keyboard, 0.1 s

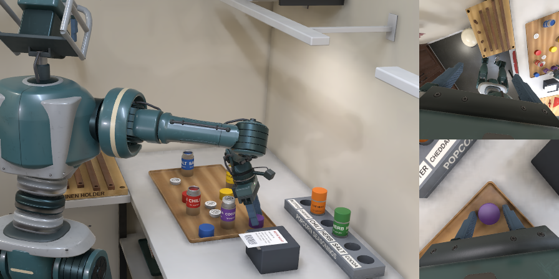R 178 899 1764, 33 94 -8, -23 -1 -97, 58. L -461 416 1991, 0 100 0, 97 0 -23, 110. Base. Camera 933, 1 35 94, 100 -4 0

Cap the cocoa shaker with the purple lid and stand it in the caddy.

R> a1 f2 s1
